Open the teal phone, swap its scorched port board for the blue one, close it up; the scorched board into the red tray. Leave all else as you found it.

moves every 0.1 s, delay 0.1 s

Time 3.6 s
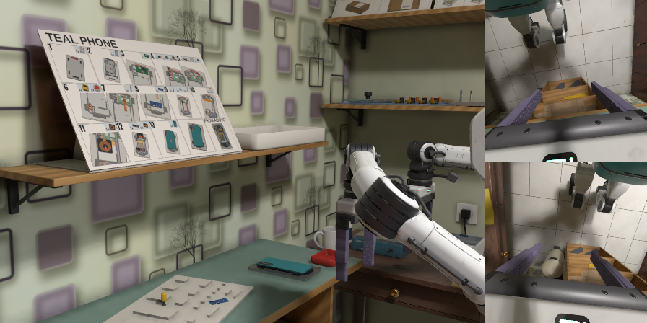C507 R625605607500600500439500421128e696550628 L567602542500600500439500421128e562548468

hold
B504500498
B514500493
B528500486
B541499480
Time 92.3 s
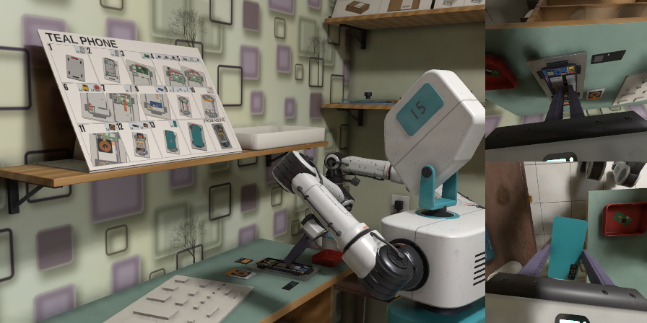C507 R583625707500600500426500433078e644566665 L537628639446577532449500414013e532547561

L499493500
L489490499499500498500
L478490496497500496500
L468492494496500494500
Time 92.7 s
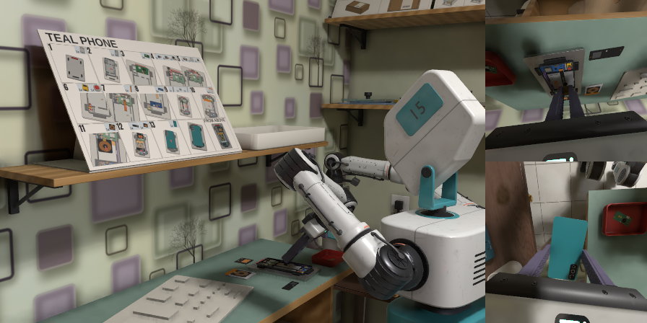C507 R583625707500600499426499433078e644566665 L534625638444576534449500414013e533545560

L462494493496499493500
L459497493496499493500
L458499493495500493500
L458501493495500493500
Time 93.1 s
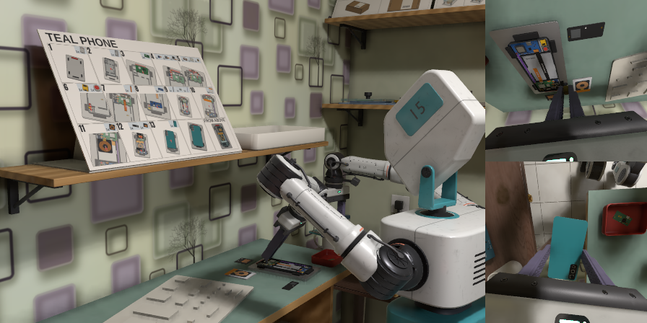C507 R583625707500600500426499433078e644566665 L518623635453584528449500414013e523548550

L460504493496499494500e485511487
L468505494497499495500e490508491
L477506496498500496500
L488507498
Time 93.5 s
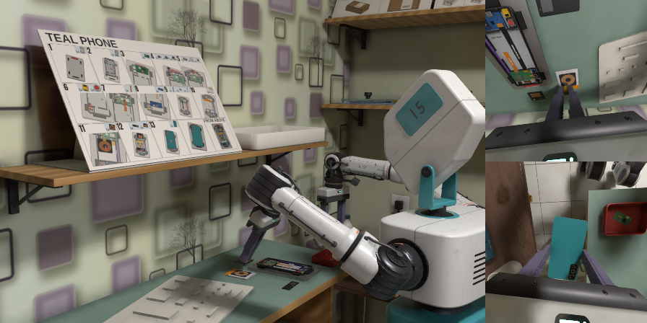C507 R583625707500600500426500433078e644566665 L502625632461589523450500413013e516553544

L496506500
L500504500
hold
L500500500499500500500
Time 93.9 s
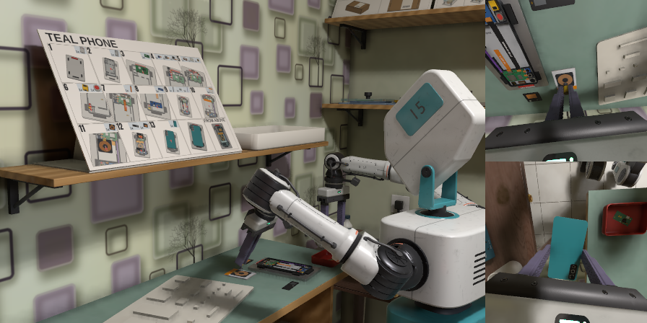C507 R583625707500600499426500433078e644566665 L500627632462590523450500414013e515554543

hold
hold
hold
L500504500501499500500
L500507500501498501500
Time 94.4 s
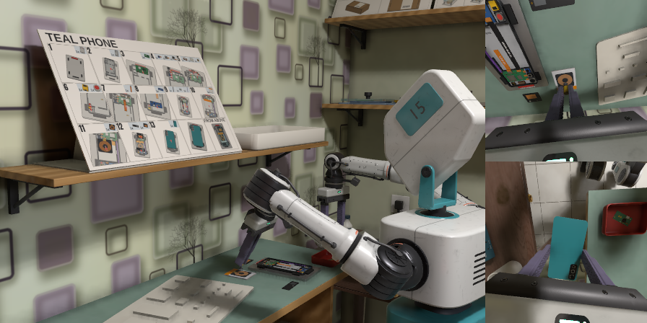C507 R583625707500600500426500433078e644566665 L500627632462590522450500414013e515555543

L499509499
L500508500
hold
hold
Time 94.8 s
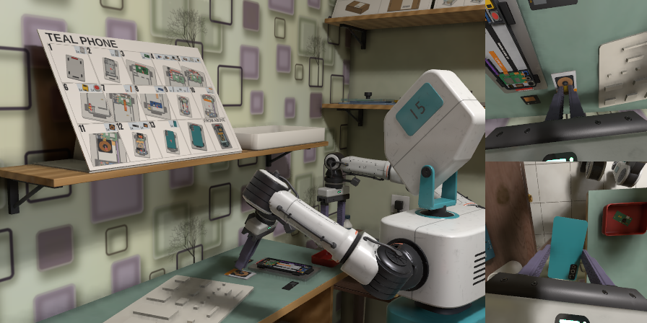C507 R583625707500600500426500433078e644566665 L500630632460589522451500413013e515555544

hold
L500503500
L500503500501500499500
L499504499506500495500
L499504498512500492500
L499504497515500491500
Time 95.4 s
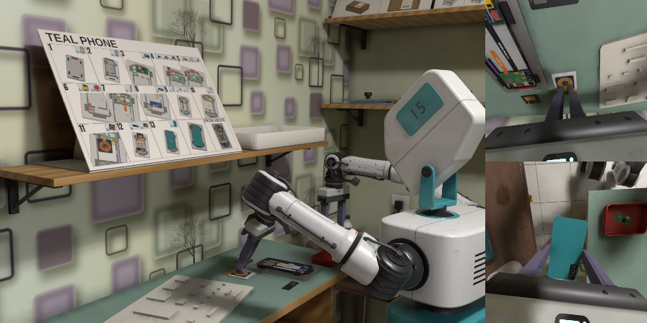C507 R583625707500600499426499433078e644566665 L500630632462589526451504413013e513556541

L499504496514500491500
L499504498508500493500
hold
hold
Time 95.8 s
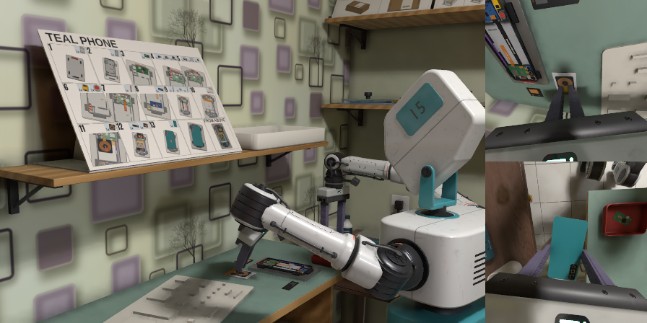C507 R583625707500600500426500433078e644566665 L500630631472586543453527416013e507561528

L500503500500500500500
hold
hold
L500498499
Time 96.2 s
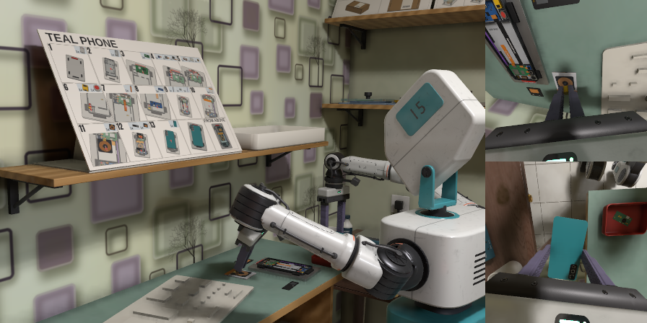C507 R583625707500600500426500433078e644566665 L500630631472586543453527416013e507561528

L502492500499500500500
L510488502498500501500
L520488505496500502500e511484516
L531489507494500504500
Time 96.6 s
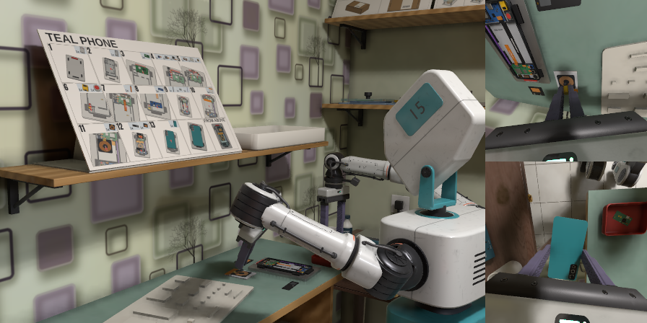C507 R583625707500600500426500433078e644566665 L501627631472586542453526416013e508559529

L537490508493501504500
L540492509492501504500
L540495509492501504500
L541499509493501505500
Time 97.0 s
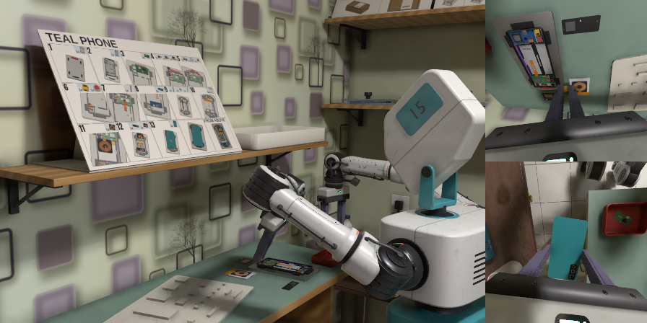C507 R583625707500600500426500433078e644566665 L516623634467589533451514414013e516552541

L539501508493501504500
L532503506494501503500e524493526
L523505505496501502500
L512506503
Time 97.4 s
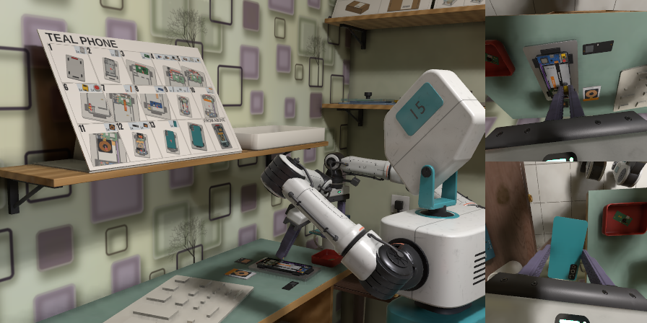C507 R583625707500600500426500433078e644566665 L533623638462589524449502414013e527548555

L504506501
L500504500
hold
hold
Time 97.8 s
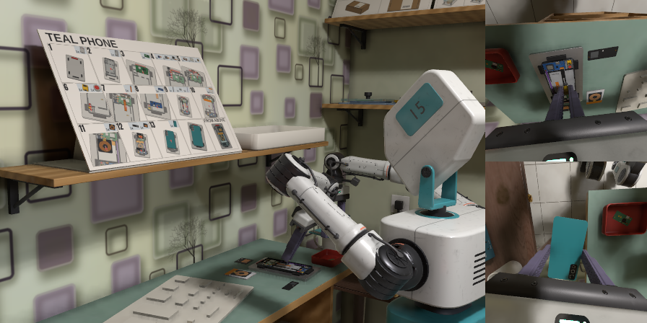C507 R583625707500600500426500433078e644566665 L536626639462589523449500414013e529548558

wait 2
L500504500
L500507499500500501500
L500507499
L500505500
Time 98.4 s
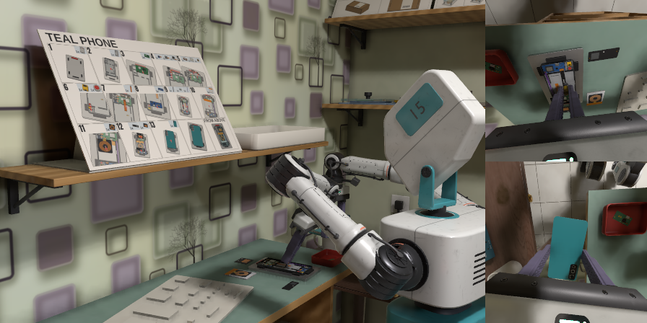C507 R583625707500600500426500433078e644566665 L536627639461589523449500414013e528548558

hold
L499502500
L500503500
L500504500
hold
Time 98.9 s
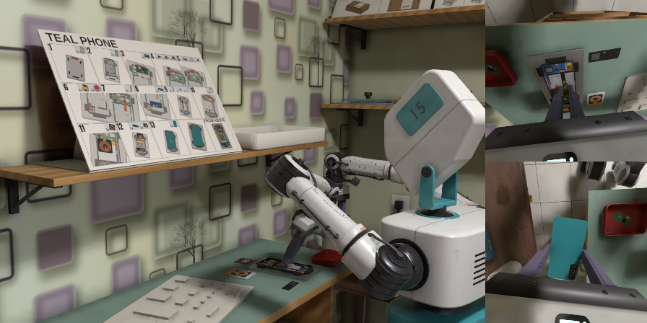C507 R583625707500600500426500433078e644566665 L536628639461589523449500414013e528549559

hold
L500502500
L499499500
L499496500
L498492500
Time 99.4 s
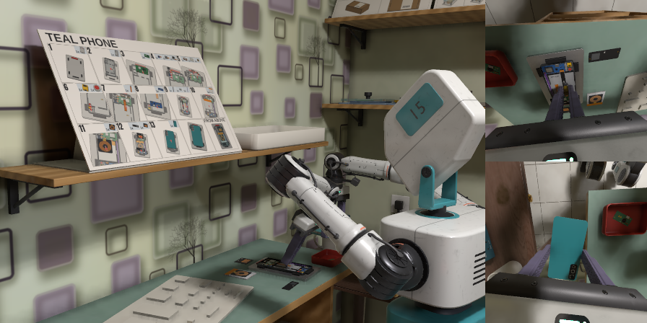C507 R583625707500600499426500433078e644566665 L536628639461589523449500414013e528549559

L487489498
L473489495500499500500
L460492493
L452495491500499500500
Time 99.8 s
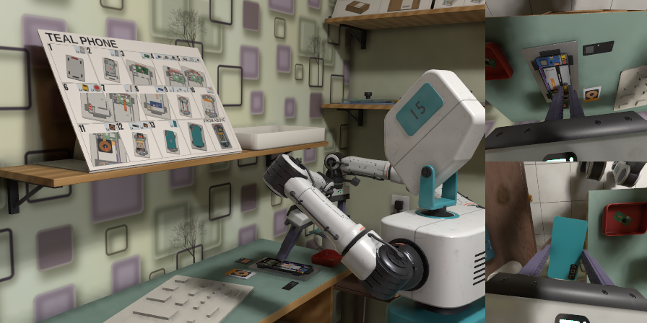C507 R583625707500600499426499433078e644566665 L530624638461589523449500414013e526548555

L448499490500498500500e482506479
L449503490e485507482
L459506493500499501500
L471508495500499501500
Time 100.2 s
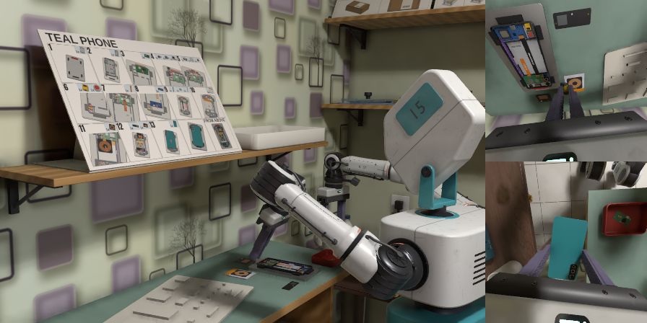C507 R583625707500600500426500433078e644566665 L508623633461589522451500413013e518551546

L485507497
L496506499
hold
hold
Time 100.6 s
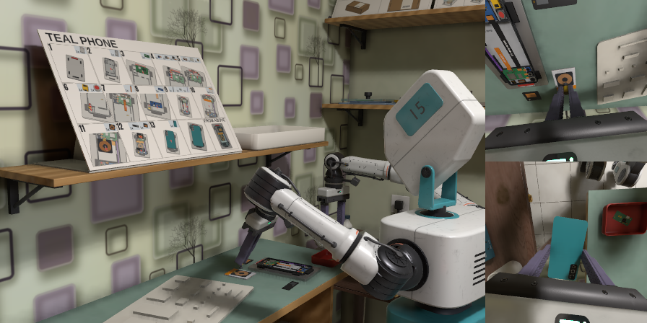C507 R583625707500600500426500433078e644566665 L500626632460589522452500413013e515554544

L500500500
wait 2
L500504500
L500508500
L500510500
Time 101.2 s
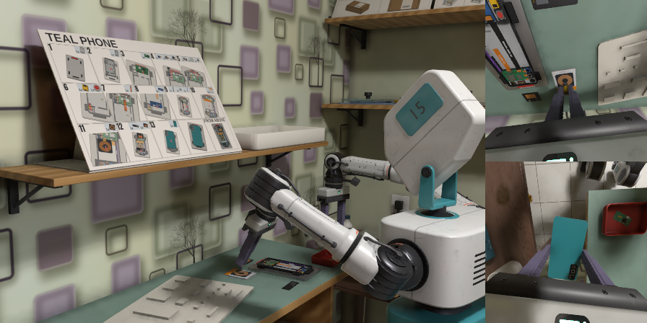C507 R583625707500600500426500433078e644566665 L500628632460589522452500412013e515554544

L500508500
L500504500
hold
hold
L500496500
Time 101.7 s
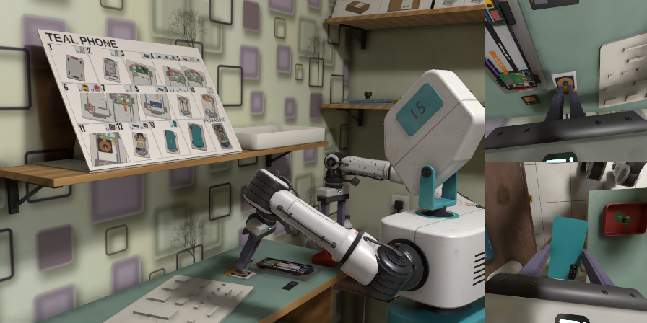C507 R583625707500600500426500433078e644566665 L500630632460589522452500413013e515555544

L502490501
L513485504
L527484506500501500500
L541486509
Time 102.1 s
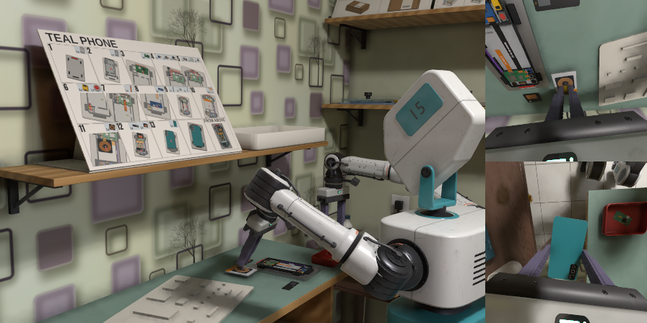C507 R583625707500600500426500433078e644566665 L503627632460589522452500412013e516554545

L550488510500501500500e521485518
L554492511e524486521
L552497511500501500500e523490522
L542502509500501500500
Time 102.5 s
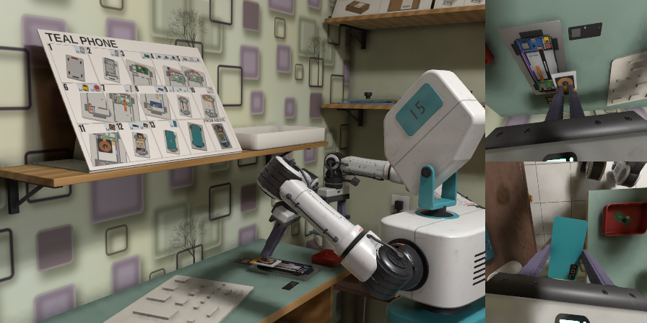C507 R583625707500600500426500433078e644566665 L523622637460589522450500413013e524548552

L530505506500501500500
L516507504
L505507502
L500504500
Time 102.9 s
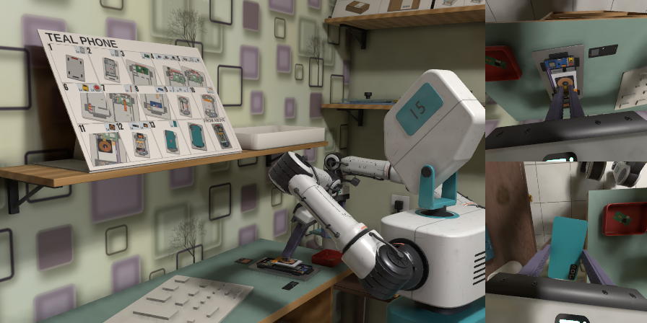C507 R583625707500600499426500433078e644566665 L537623640460589523449499414013e530547559

hold
hold
hold
hold
L500503500
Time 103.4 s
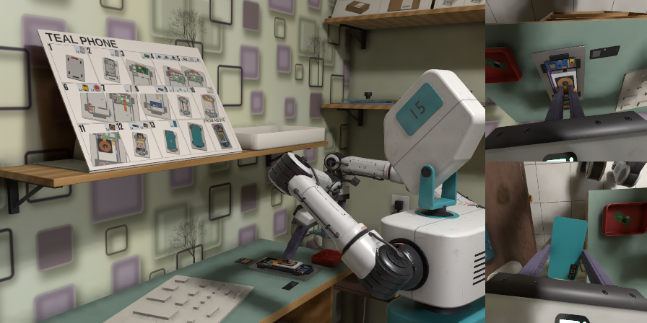C507 R583625707500600499426500433078e644566665 L537624640460589523449500414013e530547559

L501507500500501500500
L501511499
L501511499
hold
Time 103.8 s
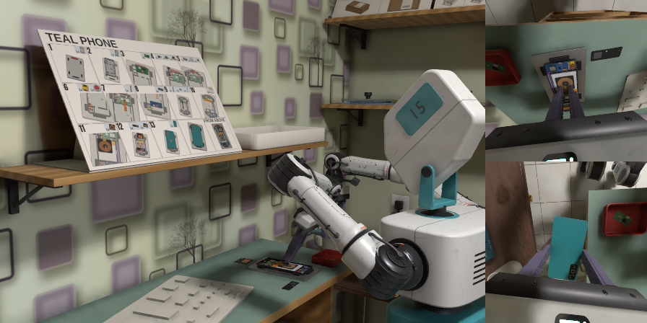C507 R583625707500600500426500433078e644566665 L537627640460589524449500414013e530548560

L500508499
hold
hold
L499508498505500495500
L499507497512500491500
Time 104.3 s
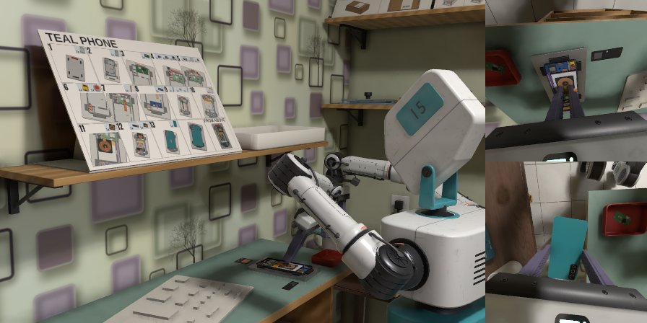C507 R583625707500600500426500433078e644566665 L537627640460588525449501414013e530548560

L498508497514500489500
L499507497513500489500
L499501498507500493500
L497493501
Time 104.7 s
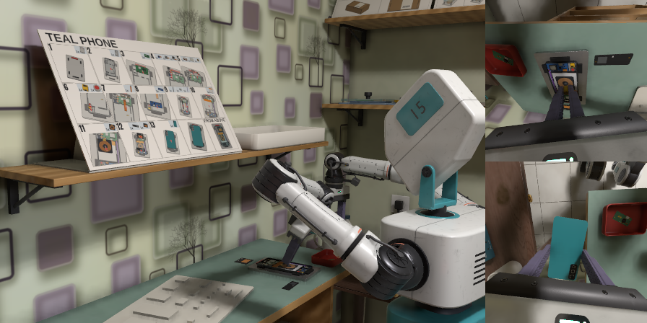C507 R583625707500600500426499433078e644566665 L536627639472585544450527418013e520550547

L490490508497499501500
L482490515496500502500e506498510
L472494522495500504500
L466496527494500505500
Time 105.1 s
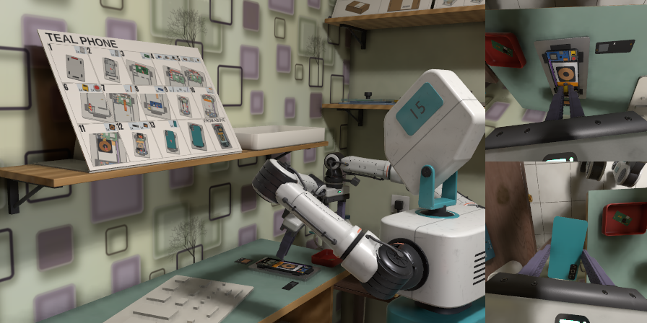C507 R583625707500600500426500433078e644566665 L531623643471587540450522416013e520550548

L464499529493500505500
L464501529494500505500
L463504529494500505500
L464506529494500505500
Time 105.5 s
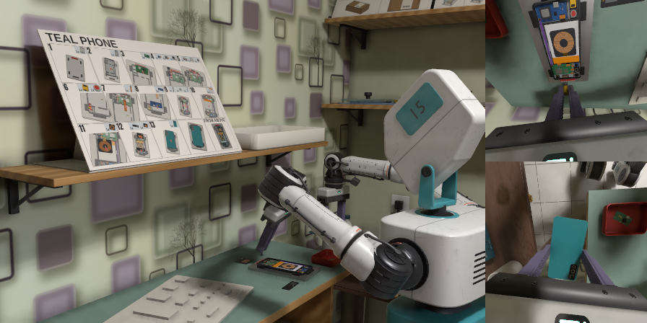C507 R583625707500600500426500433078e644566665 L515623655466589530449509414013e524555560

L471507524495500505500
L479507517497500504500
L489507509499500503500
L496507503
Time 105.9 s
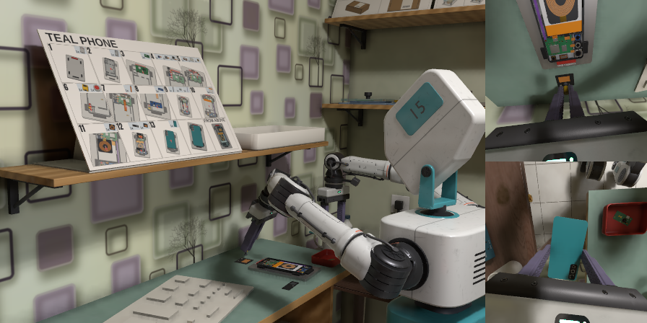C507 R583625707500600500426500433078e644566665 L504626664462589523449501414013e530564572

hold
hold
L500500500
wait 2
L510496493
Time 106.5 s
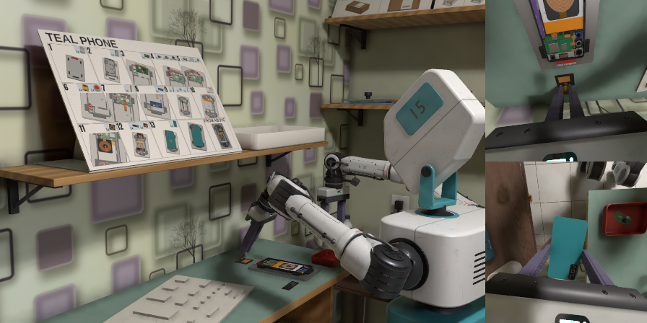C507 R583625707500600499426500433078e644566665 L503628664461589524449500414013e531565573

L520492485
L529490478499500500500
L535492474e499477483
L538494473e500478483
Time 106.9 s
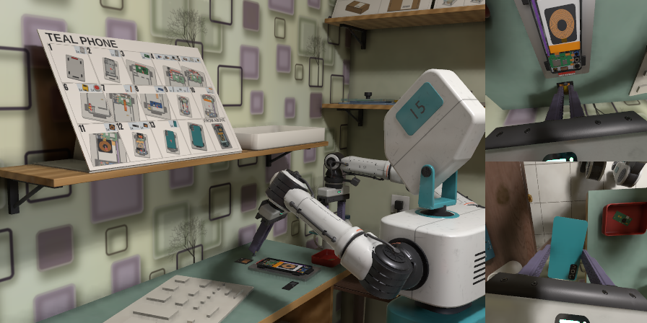C507 R583625707500600499426499433078e644566665 L513625658460589524449500414013e529560568

L538496472e500481484
L538500472e502483487
L536503473e503485489
L530504478
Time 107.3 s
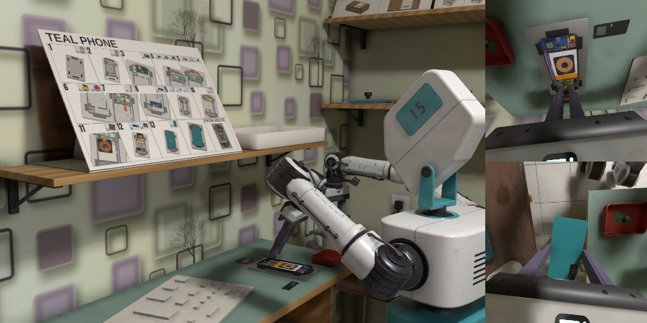C507 R583625707500600499426499433078e644566665 L529624646460589524449500414013e529550561

L522505484
L512506492
L504505498
L501505500
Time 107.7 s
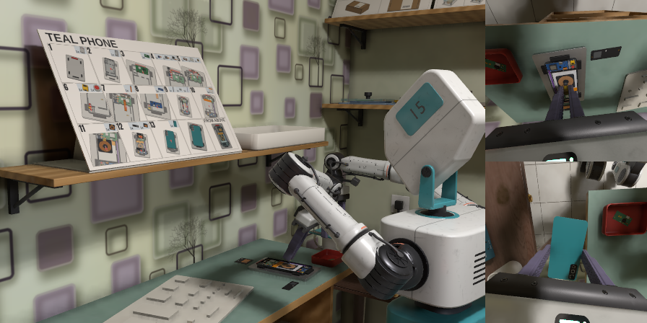C507 R583625707500600500426500433078e644566665 L537626640460589523449500414013e530547560

L500504500
L500503500500501500500
L499502501500502500500
L499504501
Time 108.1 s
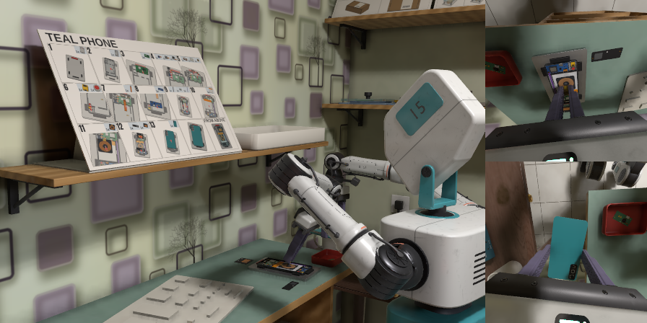C507 R583625707500600500426500433078e644566665 L537627640461589523448500414013e530548560

L499505501
L500506501
hold
hold
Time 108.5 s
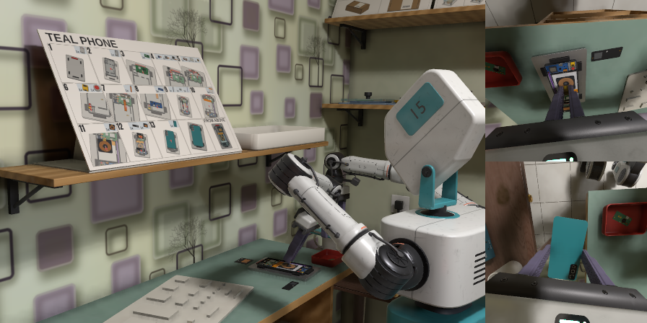C507 R583625707500600500426500433078e644566665 L537627640460589524448500415013e530548560

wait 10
L500504501500500499500
L500503500
L500501500500499499500
L500500500
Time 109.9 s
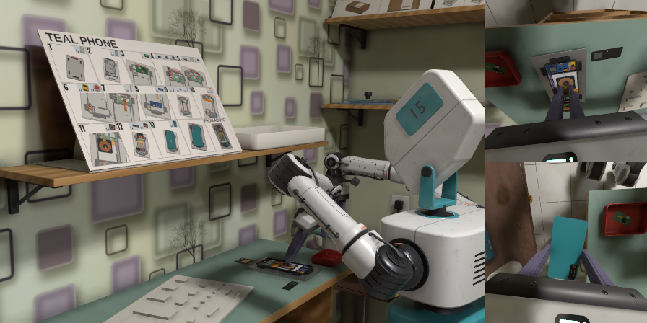C507 R583625707500600500426500433078e644566665 L537627640460589524448500415013e530548560

L500499500
hold
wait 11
L500502500
L500505500501500500500
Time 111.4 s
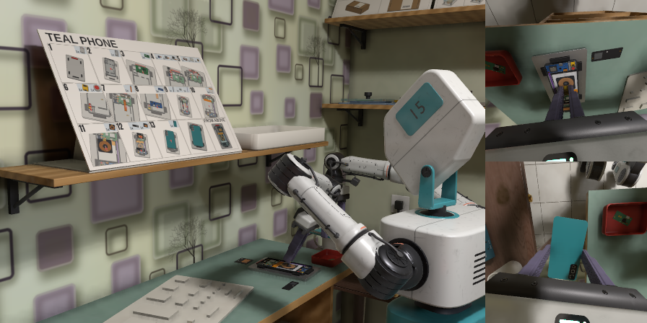C507 R583625707500600500426500433078e644566665 L537627640461589523448500414013e530548560

L500505499507500496500
L499505499512500492500
L498506498515500489500
L499506498514500489500
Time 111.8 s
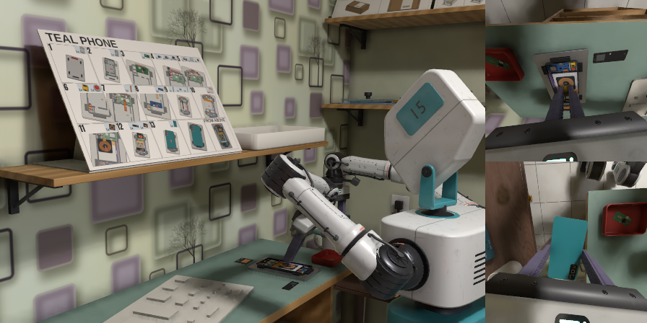C507 R583625707500600500426499433078e644566665 L537627640466587535449514415013e525548554

L500505499508500493500
L501505500502500497500
L501505500
hold
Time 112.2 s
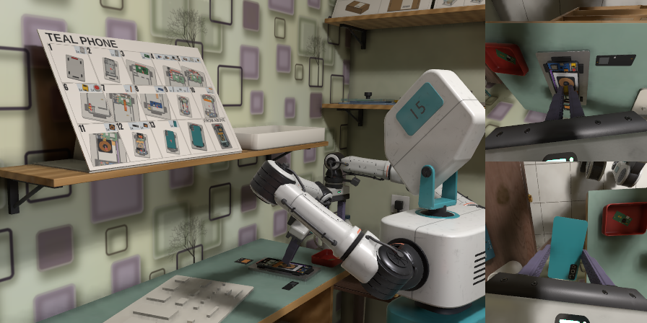C507 R583625707500600500426500433078e644566665 L537627639473585545451528418013e519550546

hold
L500503500
L500500500
L500496500e503496499
L499493501
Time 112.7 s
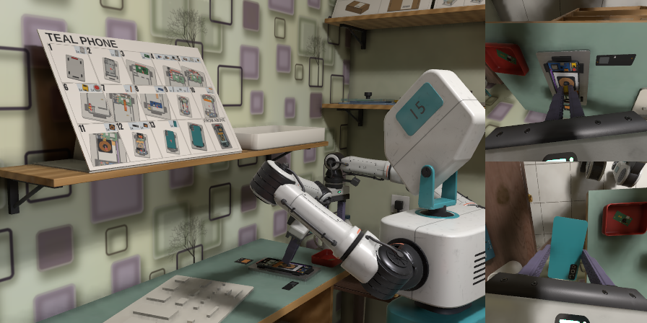C507 R583625707500600499426500433078e644566665 L537627639474586545451528418013e519550546

L491492507498500501500
L481493514496500503500
L472495522494500504500
L466496527493500505500
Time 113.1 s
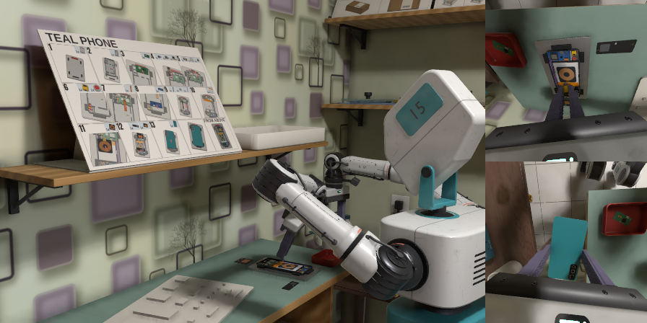C507 R583625707500600500426500433078e644566665 L531623644472587541450523417013e520550548

L464499528493500505500
L463501528493500505500
L463504529493500506500
L464507528494500506500
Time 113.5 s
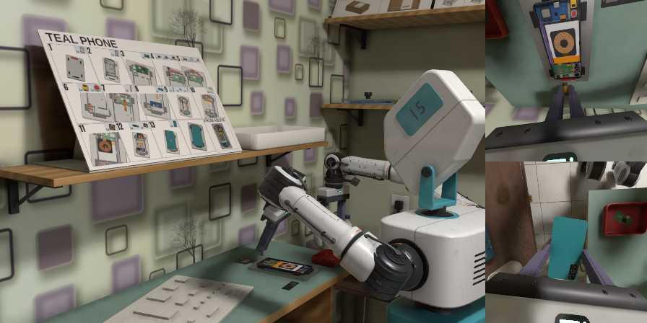C507 R583625707500600500426500433078e644566665 L515623656466589530449510415013e524555560

L470508523495500505500
L478508517496500504500
L489507509
L496506503
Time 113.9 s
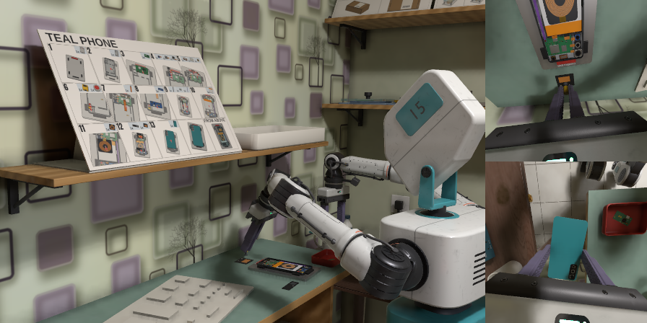C507 R583625707500600500426500433078e644566665 L504627664462589523448500414013e531565573

L499503500
hold
hold
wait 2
L500504500
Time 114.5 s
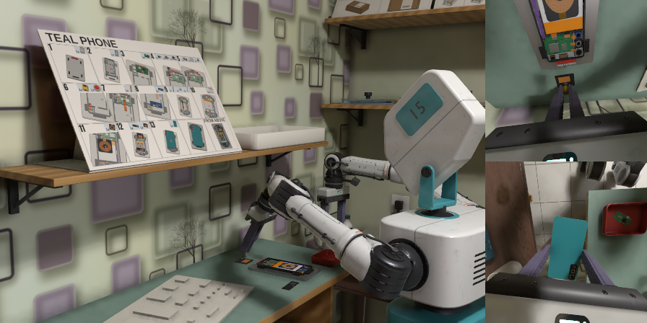C507 R583625707500600499426500433078e644566665 L503628664461589524448500414013e531566573

L501508500501499501500
L500510500
L500508500
L500505500
